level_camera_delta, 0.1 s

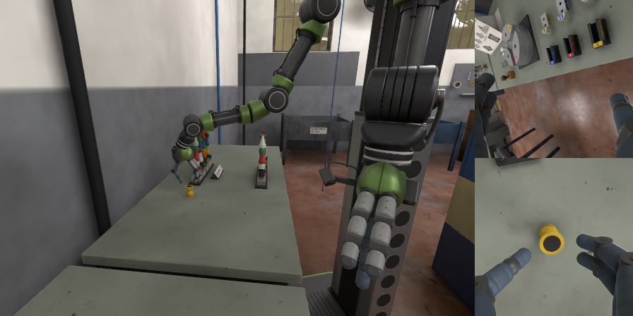R -210 384 946, 15 99 -4, 96 -16 -23, 51, tips 0 -35 145, 12 34 147, -12 34 147. L 155 219 242, -41 70 -59, 40 72 57, 126, tips 0 75 145, 12 -74 147, -12 -74 147. Base. Camera 462, 0 29 96, 100 0 0

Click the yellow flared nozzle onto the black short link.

R498504501500500501501t500500500i500501500m500501500 L500500500500500500500 B500500500
